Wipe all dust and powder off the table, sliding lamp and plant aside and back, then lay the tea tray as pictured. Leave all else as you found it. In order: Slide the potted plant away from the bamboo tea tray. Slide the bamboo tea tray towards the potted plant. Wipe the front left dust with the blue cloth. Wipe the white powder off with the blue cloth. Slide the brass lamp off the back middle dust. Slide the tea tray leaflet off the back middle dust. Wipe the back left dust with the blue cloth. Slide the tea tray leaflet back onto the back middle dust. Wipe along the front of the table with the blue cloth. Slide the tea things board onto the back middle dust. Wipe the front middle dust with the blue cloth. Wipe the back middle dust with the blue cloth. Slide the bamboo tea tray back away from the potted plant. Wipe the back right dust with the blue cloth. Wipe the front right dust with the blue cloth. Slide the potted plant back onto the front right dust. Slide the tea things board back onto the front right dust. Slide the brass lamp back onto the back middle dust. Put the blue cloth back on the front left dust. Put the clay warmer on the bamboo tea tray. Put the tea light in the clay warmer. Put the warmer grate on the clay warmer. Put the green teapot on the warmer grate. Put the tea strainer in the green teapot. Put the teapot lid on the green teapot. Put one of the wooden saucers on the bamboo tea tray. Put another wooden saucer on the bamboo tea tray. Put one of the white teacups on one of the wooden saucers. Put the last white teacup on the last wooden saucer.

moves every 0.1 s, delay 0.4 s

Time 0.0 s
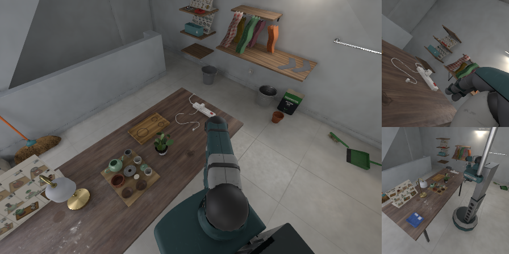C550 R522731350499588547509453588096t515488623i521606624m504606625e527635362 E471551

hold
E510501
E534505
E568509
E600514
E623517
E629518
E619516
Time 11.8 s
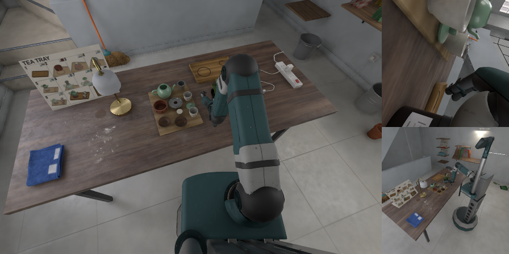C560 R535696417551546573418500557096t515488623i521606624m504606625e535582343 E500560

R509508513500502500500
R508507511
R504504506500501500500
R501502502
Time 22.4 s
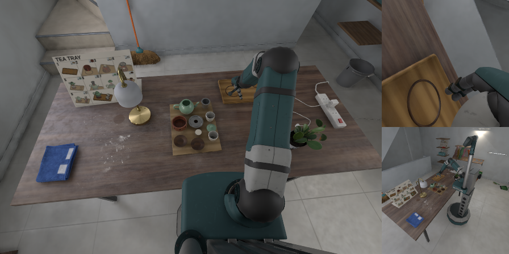C560 R572690426532595507477500597096t515487622i522605624m504606625e556573338 E500560

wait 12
R502500499t500517502i500486501m500489500
R504501499500501500500t500518502i500484501m500488500
R506501499t500516501i500487500m500488500
R507501498500501500500t500512500i500489500m500488500
R508501498500502500500t500513500i500488500m500488500
R509501497t500513500i500488500m500488500
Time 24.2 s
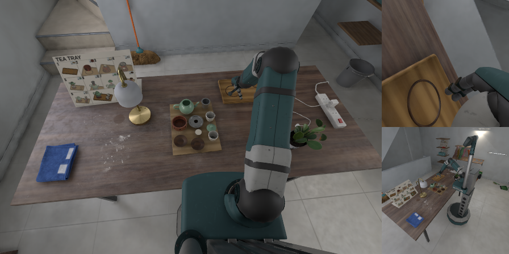C560 R572690426532595507477500597087t515496624i521597626m504600625e556573338 E500560

R511502497500502500500t500510500i500490500m500488500
R512502497500502500500t500502500i500495500m500489500
R513502497500503500500t500502500i500496500m500495500
R514502496500503500500t500499500m500500499
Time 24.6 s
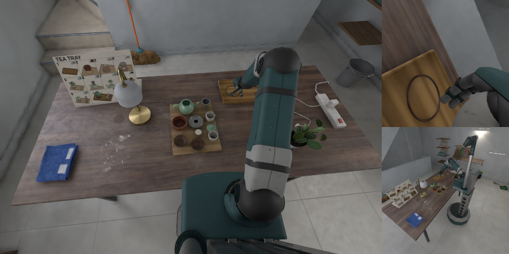C560 R575690426532595507479500598058t515511624i521583626m504587625e557573338 E500560

R514502496500503500500t501506499i500495499m500499499
R514502496500503500500t500502500i500498500m500498500
R514502497500503500500t501508499i500495499m500496500
R513503497t500499500i500502500m500499500
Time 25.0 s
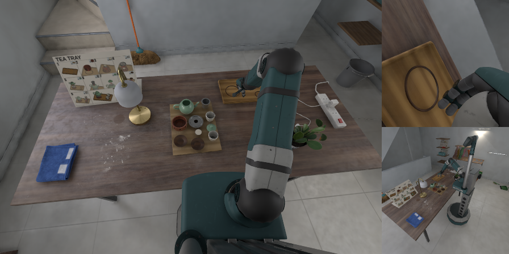C560 R580691424532595506482500598039t515519625i521573625m504574625e560573338 E500560

R512502497500502500500
R511502497500502500500
R509501497500502500500
R508501497
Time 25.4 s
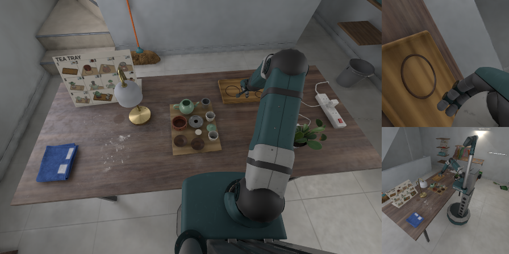C560 R585692423531595505486500599033t515523624i521569625m504572625e562574337 E500560

R506501498500501500500
R505501499500501500500
R504501499
R503501499
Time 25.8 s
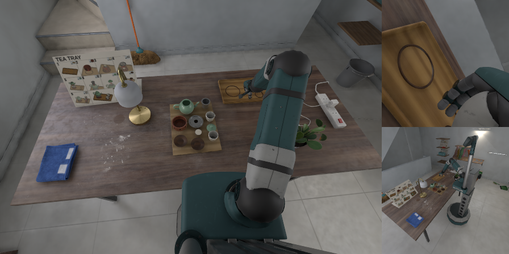C560 R590693421532595504489500599035t515521624i521572625m504572625e565574337 E500560

hold
hold
hold
R499510499
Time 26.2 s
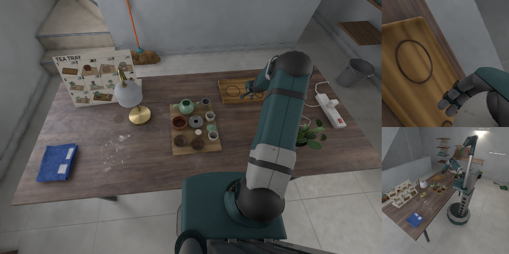C560 R592693421532595503490500600035t515521624i521572625m504572625e565575337 E500560

R498520499
R498525499
R498524499
R499521499
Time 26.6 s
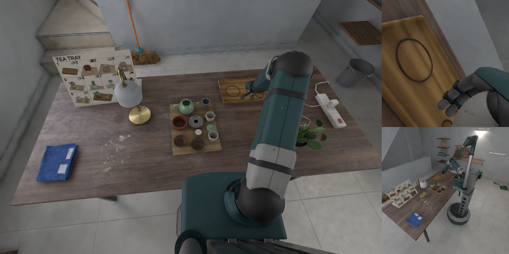C560 R592695421532595503490500600035t515521624i521572625m504572625e566576338 E500560

R499516500
R500509500
Ri500502501
Rt500504500i500498501m500496500
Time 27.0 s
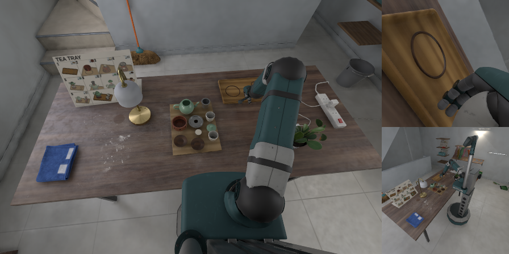C560 R592704420532595503490500599035t515521624i521572625m504572625e566581340 E500560

R500505498
Rt500504501i501498501m500496501
Rt500503500i501496500m500496500
R501506497498500501500t500504500i501496500m500495500
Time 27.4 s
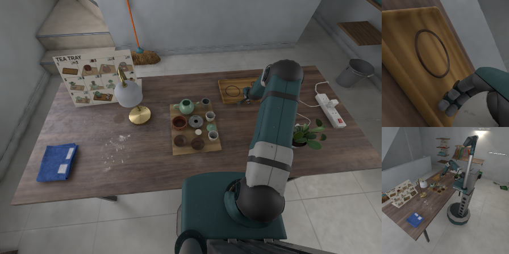C560 R591706421532595504490499599034t515521624i521570624m504572625e566584341 E500560

Rt500505500i501495500m500495500
Rm500495500
Rt500504500i501495500m500495500
R501507497498500500500t499504500i500493500m500495500
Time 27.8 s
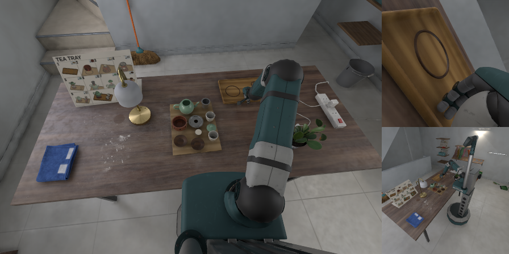C560 R591706421532595505490498600026t516526624i521568625m504567625e566584341 E500560

Rt499505500m500495500
R501507496t500502500i500492499m500495500
R501507496t500500499i501490499m500495500
Rm500495500
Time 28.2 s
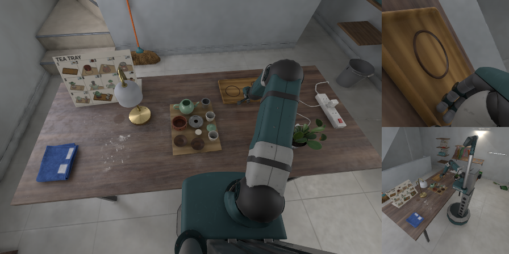C560 R591706421531595505491498600016t515532625i521567626m504559625e566584341 E500560

Ri501490499m500496500
Ri500489498m500497500
Rt500499500i500489498
Rt500504499i500492497m500498499
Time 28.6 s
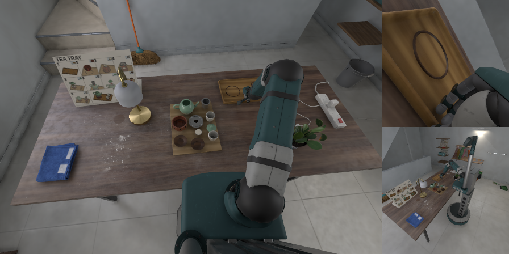C560 R591705422531595505491498600012t515531624i521563627m504553625e566584341 E500560

Rt501514496i500489495m500495497
Rt503522492i499484493m500493496
R502505492t503523491m501490494
R503505483499500499500
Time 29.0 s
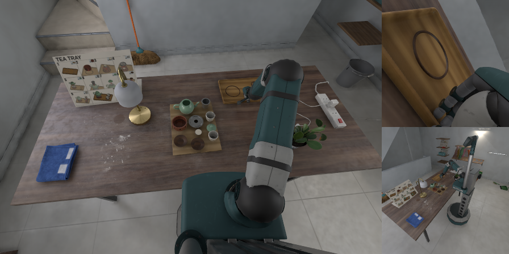C560 R591706421531595504491498600007t515531624i521556626m504551626e566584341 E500560

R504505472499500498500t503521492m501489494
R505505464499500498500
R506506459499500497500
R507506458499500497500
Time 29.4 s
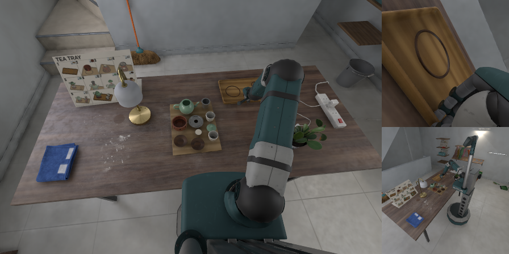C560 R592706419532595504490499600000t515536623i521551624m505551625e567583340 E500560

R507506457498500497500
R507506457498500497500
R507506457499500497500
R507506457499500496500
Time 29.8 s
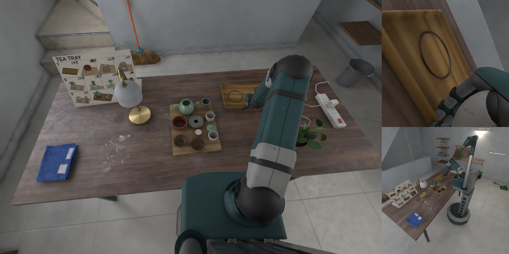C560 R593706404535593505490498600000t515536623i521551624m505551625e568577337 E500560

R508506457499500496500
R508506457498500496500
R508507456498500496500
R507507456499500495500
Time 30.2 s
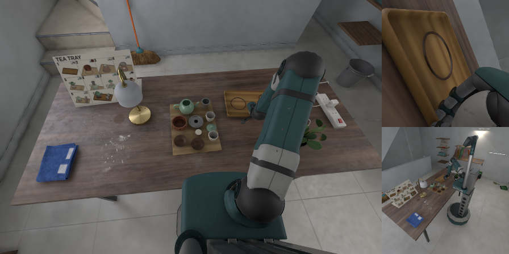C560 R595706388540591506490498600000t515536623i521551624m505551625e571572334 E500560

R507507457499500495500i499487494m499492496
R507507459498500495500
R507507464498500495500
R506507472499500496500
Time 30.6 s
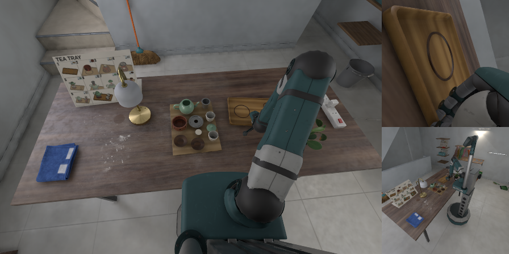C560 R597706374545589506490498600000t516536623i521551624m505550625e574571332 E500560

R505507481
R503507488498501499500
hold
hold
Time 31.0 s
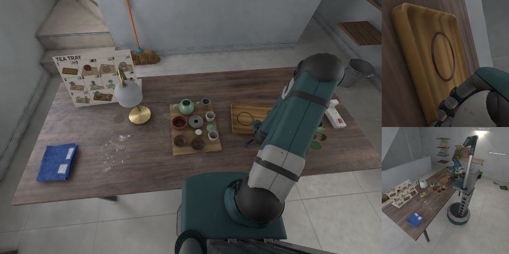C560 R599706360552585506490498600000t516536623i520552624m503549625e578571330 E500560

hold
Rt501511496i500493497m501497498
Rt500499500i500499500m500499500
Rt500498500i500502500m500502500
Rt500496500i500504500m500504500
Rt500489501i500512501m498519502
Rt500488501i501517501m500518500
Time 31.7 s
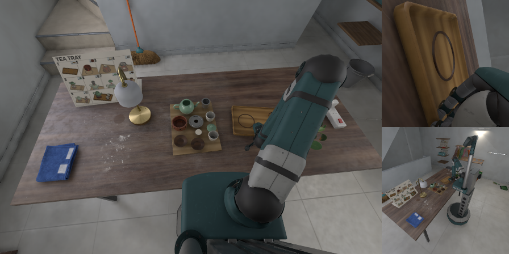C560 R600706358553585506491498600000t516536623i520553624m503550625e580571329 E500560

Rt500493501i501519501m501515499
R501505499i502519502m502505499
R501504500499500500500i502519503m501500500
Ri503519504
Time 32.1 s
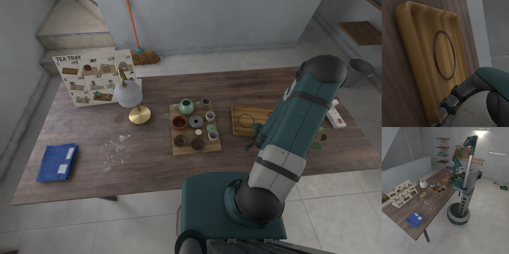C560 R600706357553585506491499600015t516529624i520557623m502562626e580572329 E500560

R501498500i503518504
R501487500i503517504
R499476501m501500500
R495468501500499501500i499494500
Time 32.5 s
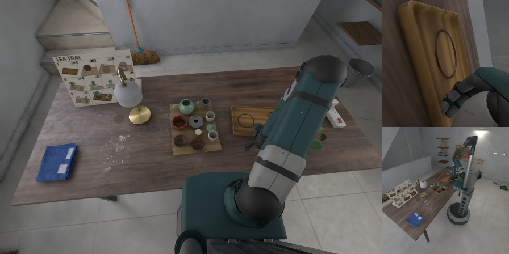C560 R600706357553585506491499600028t516524624i520566622m503570625e580572329 E500560

R483472502500498503500i498488499
R468485506500497506500i498489499
R456494510501495507500i499494499
R449497511501494508500i500497500
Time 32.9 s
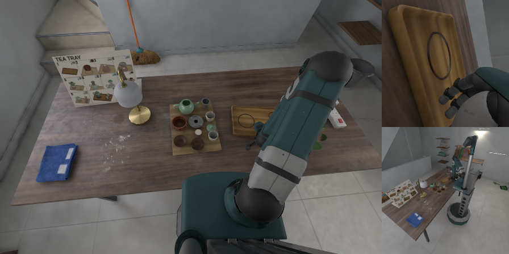C560 R599699357552585505491500600036t516524624i523583626m504569625e576562324 E500560

R446497512500494509500
R444498512500494509500
R444498512500493509500
R444498512499493509500
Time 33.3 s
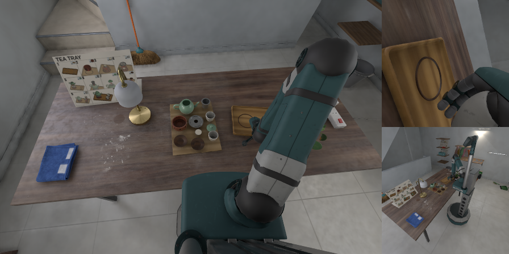C560 R585693360545589509485498599030t516524624i521570625m504569625e566557324 E500560

R443498510498494509500
R442498506498494509500
R442498500498494508500
R442498494498494508500
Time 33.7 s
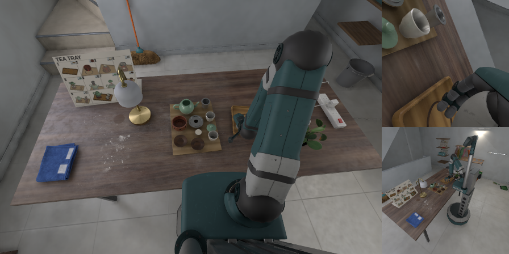C560 R565692364534593512478496597029t516524624i521569626m504569625e555555325 E500560

R443498490497494508500
R443498488496494508500
R443498487496494508500
R443498487496494507500
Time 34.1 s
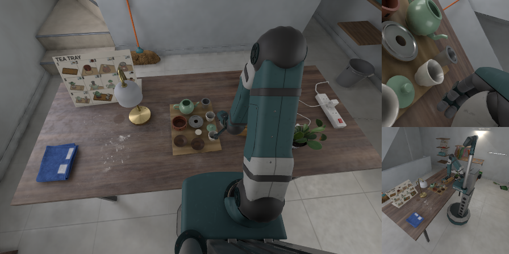C560 R539691366521597511469496595029t516524624i521569626m504569625e539553324 E500560

R443498487495494507500
R444498487495494506500
R450498488495495505500
R462499491496497504500
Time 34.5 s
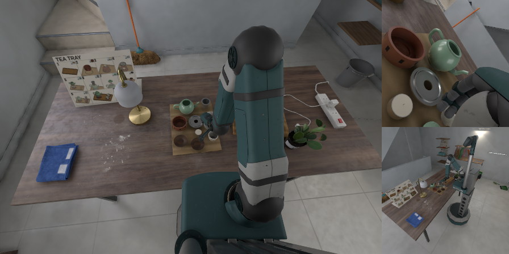C560 R516691361510599508461497592029t516524624i521569626m504569625e527551321 E500560

R476499494498498503500
hold
hold
hold
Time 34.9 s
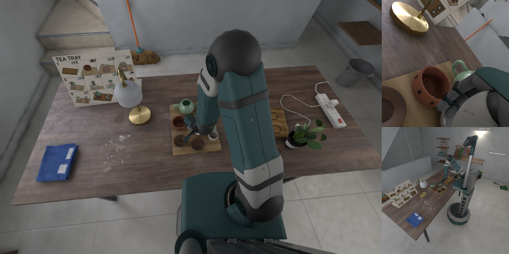C560 R495690356502600501454500589029t516524624i521569626m504569625e517551316 E500560

hold
B499500502
B497500507
B495500515
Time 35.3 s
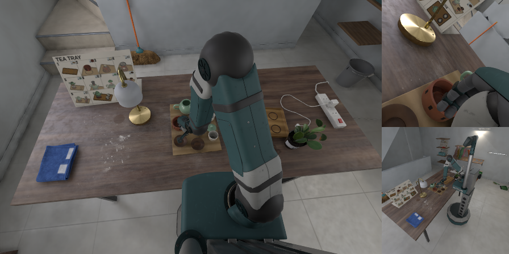C560 R491689355500600500453500588029t516524624i521569626m504569625e516551316 E500560

B492500525
R499500499 B488500533
B485499541
B482499548
R500500500 B480499554
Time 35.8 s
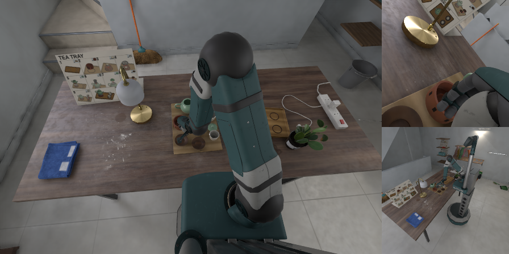C560 R490690355500600500453500588029t516524624i521569626m504569625e515551315 E500560

B478499560
B476499567
B474498572
B473498576
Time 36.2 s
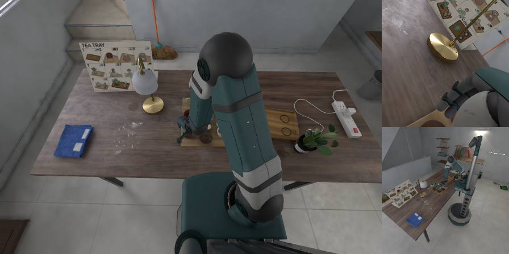C560 R490690355500600500453500588029t516524624i521569626m504569625e514551314 E500560

B472498579
R500500500 B470498581
B469497584
B469497585
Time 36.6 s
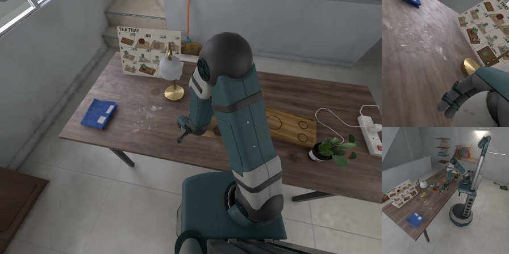C560 R490690355500600500453500588029t516524624i521569626m504569625e514551313 E500560

B470497583
R500500500 B470497582
B471497580
B472498577
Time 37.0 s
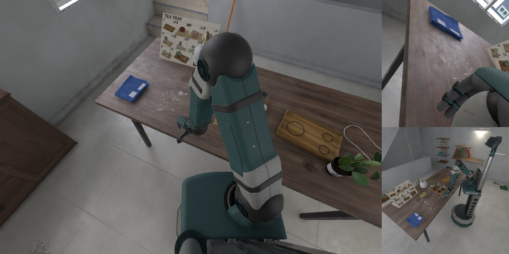C560 R490690355500600500453500588029t516524624i521569626m504569625e514551313 E500560

B473498574
B474498572
B476498567
B478498560
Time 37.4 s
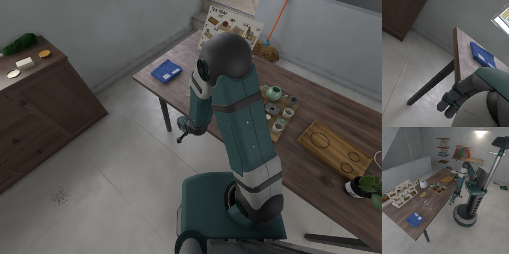C560 R490690355500600500453500588029t516524624i521569626m504569625e514551314 E500560

R501500500 B480498554
B483499547
B486499540
R500500501 B489499533
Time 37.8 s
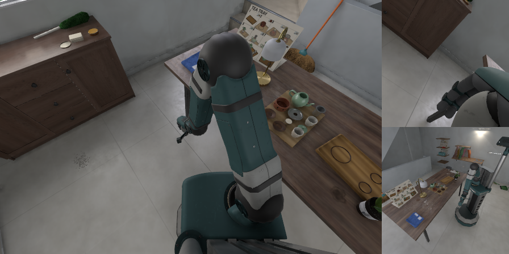C560 R490690355500600500453500588029t516524624i521569626m504569625e514551314 E500560

B491499525
B494499517
R501500500
R501500501
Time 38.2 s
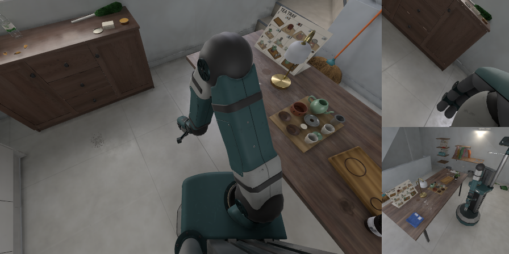C560 R490690355500600500453500588029t516524624i521569626m504569625e515551315 E500560

hold
hold
hold
hold
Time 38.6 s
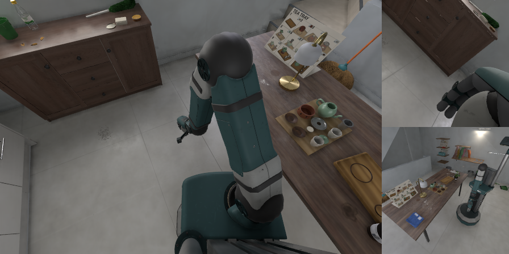C560 R490689355500600500453500588029t516524624i521569626m504569625e516551316 E500560

hold
B501500500
B507500503
B516500507
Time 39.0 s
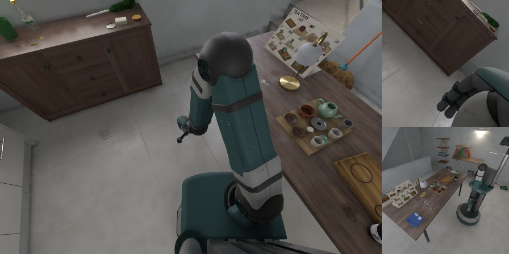C560 R490690355500600500453500588029t516524624i521569626m504569625e516551316 E500560

B525500514
B534501521
B542501527
B550502529
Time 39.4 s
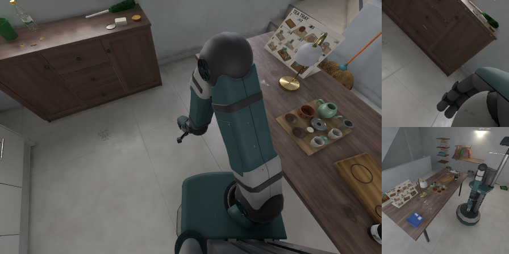C560 R490689356500600500453500588029t516524624i521569626m504569625e516551316 E500560

B557502531
B562503532
R499500500 B566503533
B569503533
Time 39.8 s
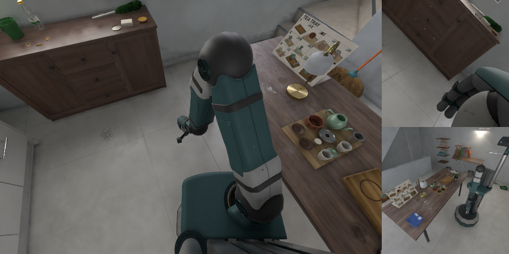C560 R490689355500600500453500588029t516524624i521569626m504569625e516551316 E500560

B571503533
B572504534
B571504533
B569503529
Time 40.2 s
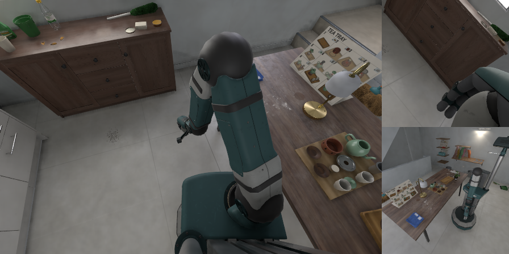C560 R490689355500600500453500588029t516524624i521569626m504569625e516551316 E500560

B566503526
B561503525
B554502522
B548502518
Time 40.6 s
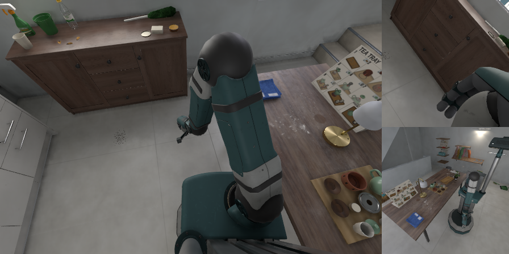C560 R490689355500600500453500588029t516524624i521569626m504569625e516551316 E500560

R501500500 B540502516
B532501513
B523501507
B514501504
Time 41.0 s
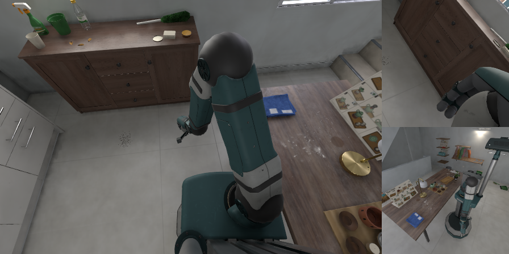C560 R490690355500600500453500588029t516524624i521569626m504569625e516551315 E500560

hold
B501501497
B501501491
B503501483
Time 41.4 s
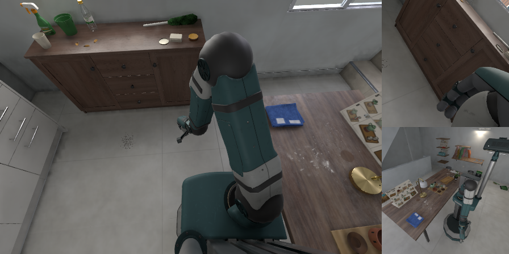C560 R490690355500600500453500588029t516524624i521569626m504569625e516551315 E500560

B504501474
R501500500 B505501466
B506501459
B507501452
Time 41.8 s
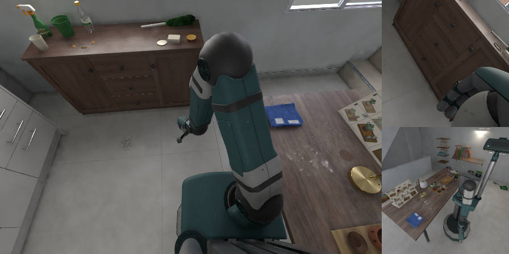C560 R490690355500600500453500588029t516524624i521569626m504569625e516551316 E500560

B508501445
B510500439
R501500501 B511500433
R501500501 B511500428
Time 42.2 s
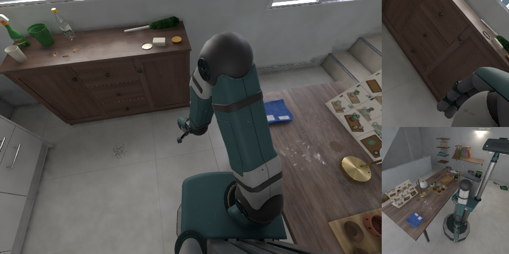C560 R491690355500600500453500588029t516524624i521569626m504569625e516551316 E500560

B511500423
B512500419
B513500415
B513500412
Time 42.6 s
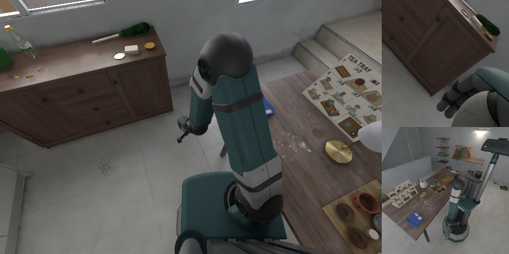C560 R491690355500600500453500588029t516524624i521569626m504569625e514551314 E500560

B514500410
B514500409
B514500407
B514500407
